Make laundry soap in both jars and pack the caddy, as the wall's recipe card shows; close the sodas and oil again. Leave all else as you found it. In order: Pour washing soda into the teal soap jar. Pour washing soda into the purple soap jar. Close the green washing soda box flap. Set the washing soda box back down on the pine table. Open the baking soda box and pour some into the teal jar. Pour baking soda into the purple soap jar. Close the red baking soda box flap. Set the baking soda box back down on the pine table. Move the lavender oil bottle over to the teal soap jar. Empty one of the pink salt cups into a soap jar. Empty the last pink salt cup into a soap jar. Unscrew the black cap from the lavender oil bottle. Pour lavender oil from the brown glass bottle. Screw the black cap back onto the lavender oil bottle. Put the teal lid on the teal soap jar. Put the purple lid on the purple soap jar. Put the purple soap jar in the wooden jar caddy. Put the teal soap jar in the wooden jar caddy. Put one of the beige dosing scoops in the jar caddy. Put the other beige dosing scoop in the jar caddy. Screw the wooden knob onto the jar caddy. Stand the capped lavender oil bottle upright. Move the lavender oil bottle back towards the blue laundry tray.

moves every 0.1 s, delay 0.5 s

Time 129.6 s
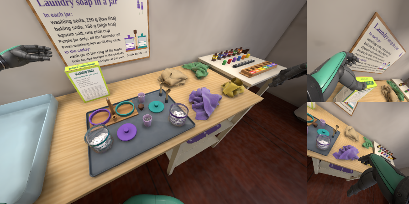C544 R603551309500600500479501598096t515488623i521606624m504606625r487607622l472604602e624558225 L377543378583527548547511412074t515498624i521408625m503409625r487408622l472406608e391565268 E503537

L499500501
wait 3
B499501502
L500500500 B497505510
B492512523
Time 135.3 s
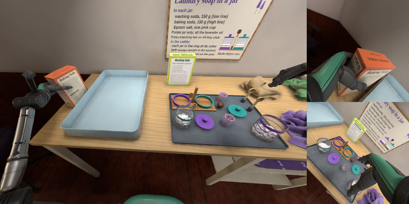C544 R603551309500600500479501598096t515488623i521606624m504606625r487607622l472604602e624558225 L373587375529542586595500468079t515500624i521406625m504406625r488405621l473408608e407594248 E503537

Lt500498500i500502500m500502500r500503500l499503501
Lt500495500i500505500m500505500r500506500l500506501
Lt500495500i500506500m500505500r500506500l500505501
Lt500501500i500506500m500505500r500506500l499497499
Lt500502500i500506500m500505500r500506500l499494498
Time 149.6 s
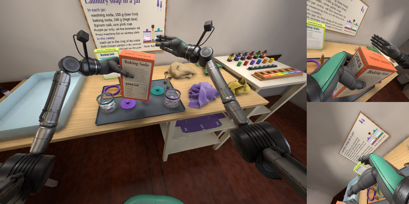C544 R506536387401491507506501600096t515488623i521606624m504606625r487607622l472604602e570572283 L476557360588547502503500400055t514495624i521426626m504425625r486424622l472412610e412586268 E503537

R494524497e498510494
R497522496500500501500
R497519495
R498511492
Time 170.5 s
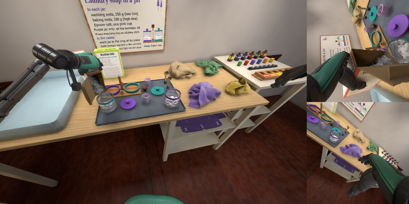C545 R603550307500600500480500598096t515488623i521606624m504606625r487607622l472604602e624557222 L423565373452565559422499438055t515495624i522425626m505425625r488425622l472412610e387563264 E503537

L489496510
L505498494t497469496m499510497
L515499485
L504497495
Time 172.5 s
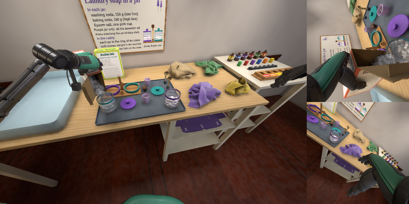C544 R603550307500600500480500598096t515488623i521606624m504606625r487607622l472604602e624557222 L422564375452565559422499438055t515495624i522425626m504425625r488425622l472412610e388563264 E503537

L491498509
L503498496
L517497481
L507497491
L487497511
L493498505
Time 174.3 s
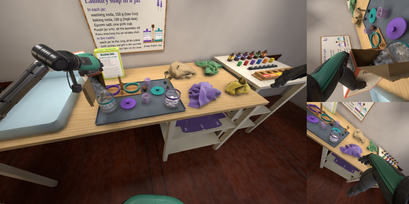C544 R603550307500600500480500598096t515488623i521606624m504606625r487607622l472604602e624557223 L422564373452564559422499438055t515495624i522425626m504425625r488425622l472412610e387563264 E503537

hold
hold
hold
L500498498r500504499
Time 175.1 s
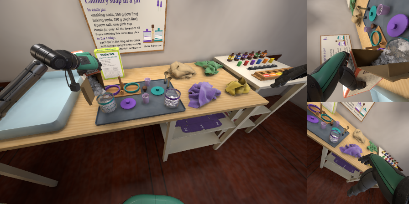C544 R603550307500600500480500598096t515488623i521606624m504606625r487607622l472604602e624557222 L421564374452565559422499438055t515495624i522425626m505425625r487425622l472412610e387562263 E503537

hold
L500497500
L495497505
L491498510
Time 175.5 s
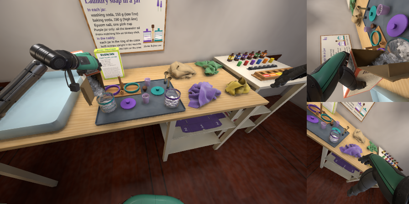C544 R603550307500600500480500598096t515488623i521606624m504606625r487607622l472604602e624557223 L420564374452565559422499438055t515495624i522425626m505425625r487425622l472412610e387562263 E503537

L502498497
L518498480
L508498491
L487497513
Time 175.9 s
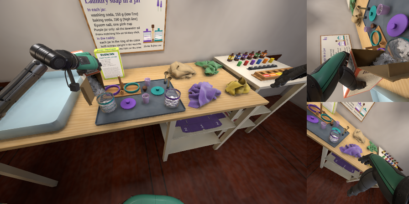C544 R603550307500600500480500598096t515488623i521606624m504606625r487607622l472604602e624557223 L420564375452565559422499438055t515495624i522425626m505425625r487425622l472412610e387562264 E503537

L494498506
L514499485
L513498486
L497496501
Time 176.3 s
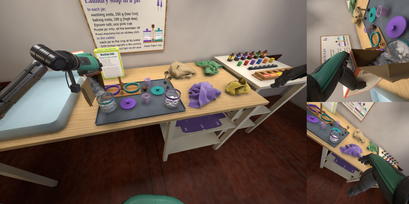C544 R603550307500600500480500598096t515488623i521606624m504606625r487607622l472604602e624557223 L422564373452564560422499438055t515495624i522425626m505425625r487425622l472412610e386562263 E503537

L492497508
hold
hold
hold
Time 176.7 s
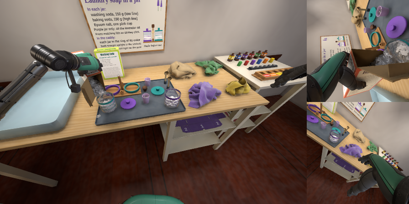C545 R603550307500600500480500598096t515488623i521606624m504606625r487607622l472604602e624557222 L423564371452564559422499438055t515495624i522425626m505425625r487425622l472412610e386562262 E503537

hold
hold
hold
hold
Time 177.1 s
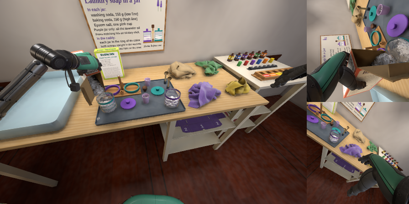C545 R603550307500600500480500598096t515488623i521606624m504606625r487607622l472604602e624557222 L421564374452565559422499438055t515495624i522425626m505425625r487425622l472412610e387562263 E503537

hold
hold
hold
hold
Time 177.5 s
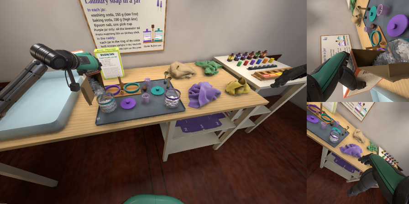C544 R603550307500600500480500598096t515488623i521606624m504606625r487607622l472604602e624557223 L421564374452564559422499438055t515495624i522425626m505425625r487425622l472412610e387562263 E503537

hold
L499498500
L494498505
L492498508
L505498495
L518498482
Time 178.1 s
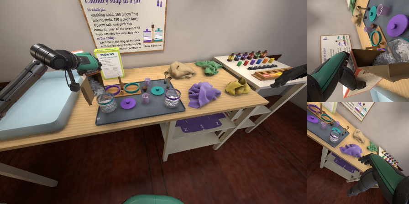C544 R603550307500600500480500598096t515488623i521606624m504606625r487607622l472604602e624557222 L421564374452565559422499438055t515495624i522425626m505425625r487425622l472412610e387562263 E503537

L510498488
L496497502
L492499507
hold
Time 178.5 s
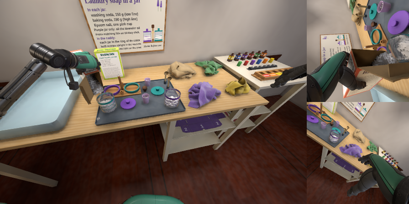C545 R603550307500600500480500598096t515488623i521606624m504606625r487607622l472604602e624557222 L420564375452565559422499438055t514495624i522425626m505425625r487425622l472412610e387562263 E503537

hold
hold
hold
L501497499
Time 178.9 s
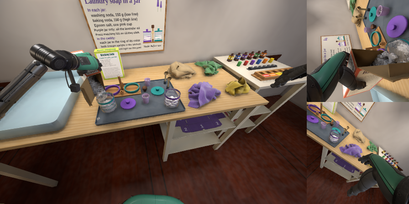C544 R603550307500600500480500598096t515488623i521606624m504606625r487607622l472604602e624557223 L421564374452564559422499438055t514495624i522425626m505425625r487425622l472412610e387562263 E503537

hold
hold
hold
Lt498469496r501504499
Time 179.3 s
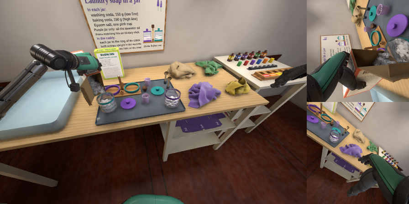C544 R603550307500600500480500598096t515488623i521606624m504606625r487607622l472604602e624557223 L421564374452564559422499438055t514495624i522425626m505425625r487425622l472412610e387562263 E503537

hold
hold
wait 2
L498498501
L492498508
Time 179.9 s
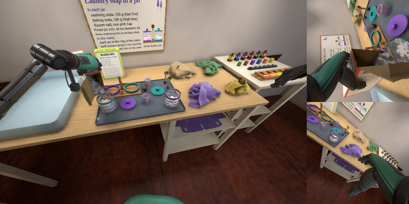C544 R603550307500600500480500598096t515488623i521606624m504606625r487607622l472604602e624557223 L421564374452564559422499438055t515495624i522425626m505425625r488425622l472412610e387562263 E503537

L493498507
L509498490
L519498479
L508497490
L494497506
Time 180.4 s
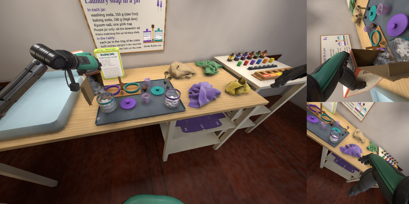C544 R603550307500600500480500598096t515488623i521606624m504606625r487607622l472604602e624557223 L419564376452565559422499438055t515495624i522425626m505425625r488425622l472412610e387562264 E503537

L493499508
L498500503
hold
hold
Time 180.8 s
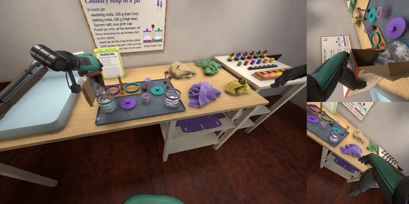C544 R603550307500600500480500598096t515488623i521606624m504606625r487607622l472604602e624557223 L422564372452564560422499438055t515495624i522425626m505425625r488425622l472412610e386562263 E503537

hold
hold
hold
hold
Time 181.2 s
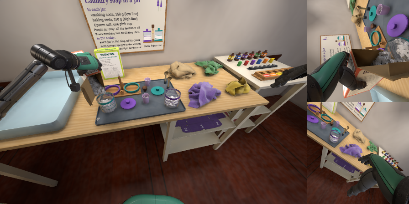C545 R603550307500600500480500598096t515488623i521606624m504606625r487607622l472604602e624557222 L421565374452565559422499438055t515495624i522425626m505425625r488425622l472412610e387562263 E503537

hold
hold
hold
hold
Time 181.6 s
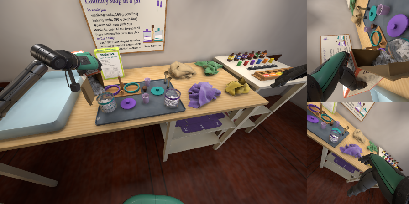C544 R603550307500600500480500598096t515488623i521606624m504606625r487607622l472604602e624557222 L421564374452564559422499438055t515495624i522425626m505425625r488425622l472412610e387562263 E503537

hold
hold
L496498504
L490498511
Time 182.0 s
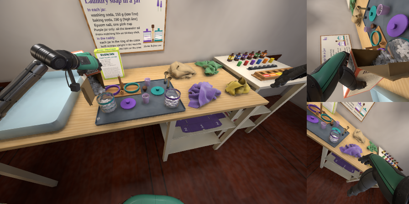C544 R603550307500600500480500598096t515488623i521606624m504606625r487607622l472604602e624557222 L421564374452564559422499438055t515495624i522425626m505425625r488425622l472412610e387562263 E503537

L498498502
L517498482
L518497480
L501496498
L491498509
hold
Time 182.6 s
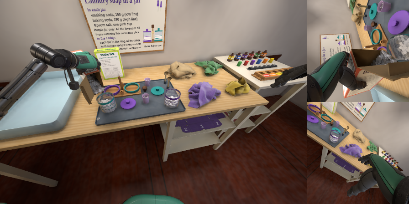C545 R603550307500600500480500598096t515488623i521606624m504606625r487607622l472604602e624557222 L419564376452565559422499438055t515495624i522425626m505425625r488425622l472412610e387562264 E503537

hold
hold
hold
hold
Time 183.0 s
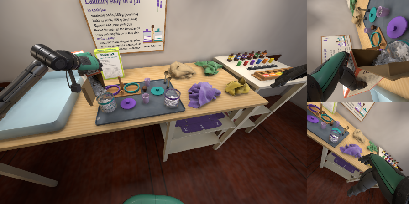C544 R603550307500600500480500598096t515488623i521606624m504606625r487607622l472604602e624557223 L421564374452564559422499438055t515495624i522425626m505425625r488425622l472412610e387562264 E503537

hold
hold
hold
hold
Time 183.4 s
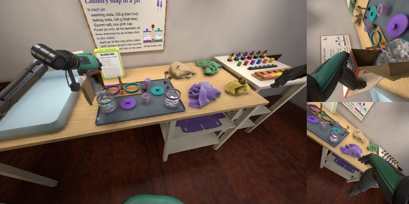C544 R603550307500600500480500598096t515488623i521606624m504606625r487607622l472604602e624557223 L421564374452564559422499438055t515495624i522425626m505425625r488425622l472412610e387562264 E503537

hold
hold
hold
L500498500t496469496m499510497
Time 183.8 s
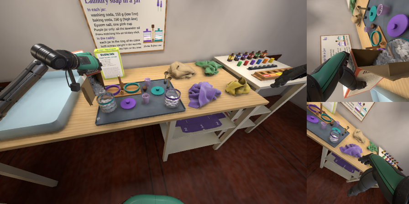C544 R603550307500600500480500598096t515488623i521606624m504606625r487607622l472604602e624557222 L421564374452564559422499438055t515495624i522425626m505425625r488425622l472412610e387562263 E503537

L494498506
L488498512
L501498498
L521498477
L517498481
L498497501
L490498510
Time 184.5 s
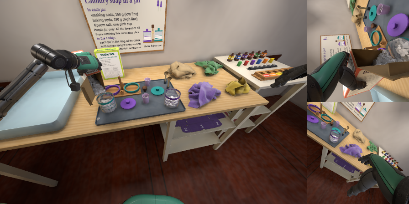C544 R603550307500600500480500598096t515488623i521606624m504606625r487607622l472604602e624557223 L419564376452565559422499438055t515495624i522425626m504425625r488425622l472412610e387562265 E503537

hold
hold
hold
hold
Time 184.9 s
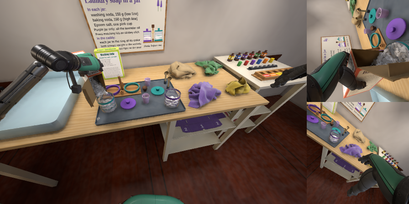C544 R603550307500600500480500598096t515488623i521606624m504606625r487607622l472604602e624557223 L423564372452564560422499438055t515495624i522425626m504425625r488425622l472412610e386562263 E503537

hold
hold
hold
hold
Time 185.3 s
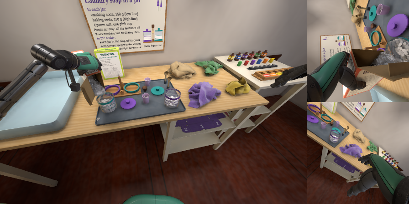C545 R603550307500600500480500598096t515488623i521606624m504606625r487607622l472604602e624557222 L421564374452565559422499438055t515495624i522425626m504425625r488425622l472412610e387562263 E503537

hold
hold
hold
hold
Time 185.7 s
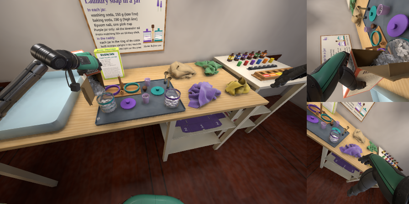C544 R603550307500600500480500598096t515488623i521606624m504606625r487607622l472604602e624557222 L421564374452564559422499438055t515495624i522425626m504425625r488425622l472412610e387562263 E503537

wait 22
L498499503498500498500
L496501507494500494500
L494501511490500491500
L497498514488500489500
L509485513491500491500
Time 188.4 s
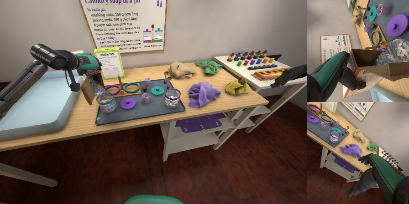C544 R603550307500600500480500598096t515488623i521606624m504606625r487607622l472604602e624557223 L421564374452564559422499438055t515495624i522425626m504425625r488425622l472412610e387562263 E503537

L524473510495500495500
L536463506
L543460504
L550468504
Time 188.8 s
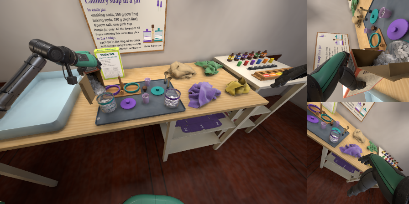C544 R603550307500600500480500598096t515488623i521606624m504606625r487607622l472604602e624557223 L419566378461578549422500438055t514495624i521425626m504425625r488425622l472412610e391561270 E503537

L554480505
L558491505501500501500
L560496505t499469496m501511496r500503500
L561498505502500501500
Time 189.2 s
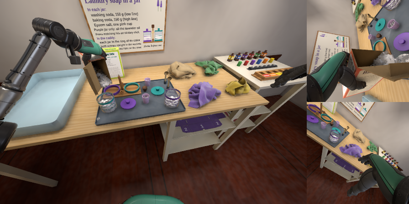C544 R603550307500600500480500598096t515488623i521606624m504606625r487607622l472604602e624557223 L433553382465582545422501438055t514495624i521425626m504425625r488425622l472412610e400556282 E503537

L561497505
L561498505502501501500
L561499505
L560502505502500501500
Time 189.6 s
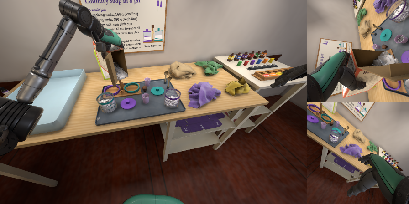C544 R603550307500600500480500598096t515488623i521606624m504606625r487607622l472604602e624557222 L458548384465582545422501437055t514495624i521425626m504425625r488425622l472412610e414553292 E503537

L559506505
L556513505502500501500
L551517504
L538515503
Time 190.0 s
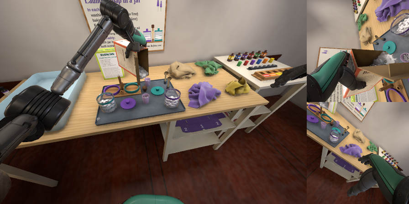C544 R603550307500600500480500598096t515488623i521606624m504606625r487607622l472604602e624557222 L484548387464581546422501438055t515495624i522425626m505425625r488425622l472412610e432550298 E503537

L524509502
L510504501
L502500499501500501500
hold
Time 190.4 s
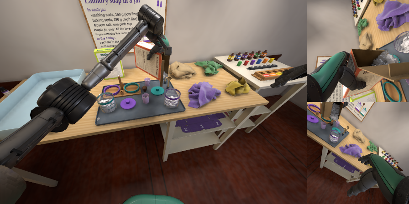C544 R603550307500600500480500598096t515488623i521606624m504606625r487607622l472604602e624557222 L508553389463580547422501437055t515495624i522425626m505425625r488425622l472412610e450547300 E503537

hold
hold
hold
hold
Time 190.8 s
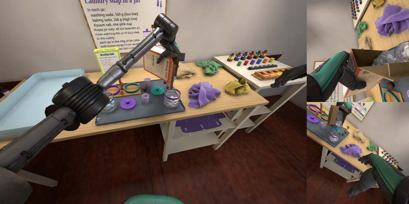C544 R603550307500600500480500598096t515488623i521606624m504606625r487607622l472604602e624557223 L515556390463580547422501437055t515495624i522425626m505425625r488425622l472412610e455546300 E503537

hold
hold
hold
hold
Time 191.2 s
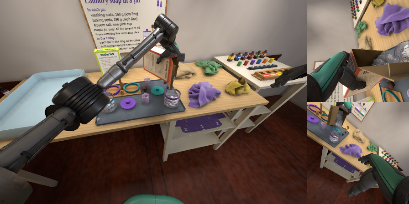C544 R603550307500600500480500598096t515488623i521606624m504606625r487607622l472604602e624557222 L515556390463580547422501437055t515495624i522425626m505425625r488425622l472412610e455546300 E503537

hold
hold
hold
hold
Li498518496m500510497r500504499
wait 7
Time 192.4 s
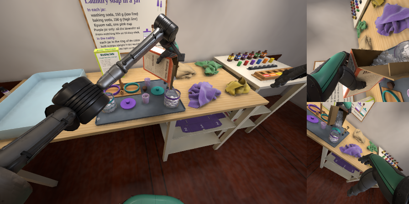C544 R603550307500600500480500598096t515488623i521606624m504606625r487607622l472604602e624557222 L515557390463580547422501437055t515495624i520425626m505425625r488425622l472412610e455546300 E503537

hold
L500499499
L501504498
L501512497
L502520496500500501500e495509499
L503523495501500502500e495511498
L505515492504501505500
L509504489508501508500
L511496487511500510500
L512493486512500511500
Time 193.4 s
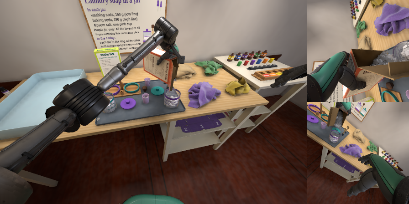C544 R603550307500600500480500598096t515488623i521606624m504606625r487607622l472604602e624557223 L515561389463580547422501437055t515495624i520425626m505425625r488425622l472412610e454549299 E503537

L510492489510500510500
L507494492507500507500
L503496495504500504500
hold
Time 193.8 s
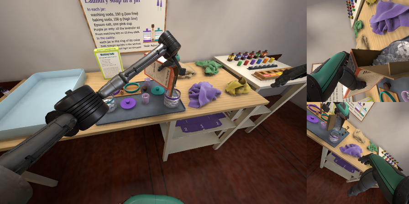C545 R603550307500600500480500598096t515488623i521606624m504606625r487607622l472604602e624557222 L518566386457573553422499438055t515495624i520425626m505425625r488425622l472412610e454553298 E503537

hold
Lt497469496i500518496
hold
hold
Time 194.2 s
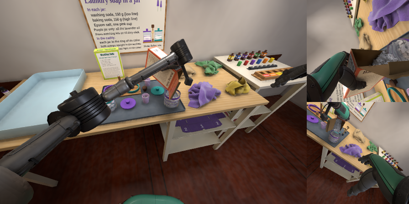C545 R603550307500600500480500598096t515488623i521606624m504606625r487607622l472604602e624557223 L521563383449560562422499438055t515495624i520425626m505425625r488425622l472412610e455553298 E503537

hold
hold
hold
L500498499501500501500
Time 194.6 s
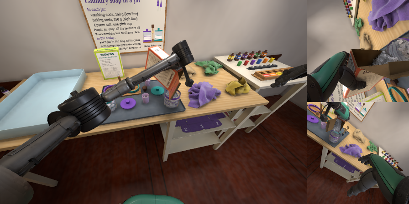C545 R603550307500600500480500598096t515488623i521606624m504606625r487607622l472604602e624557222 L521563382449560562422498437055t515495624i521425626m505425625r488425622l472412610e455553298 E503537

hold
hold
hold
Lt496469496
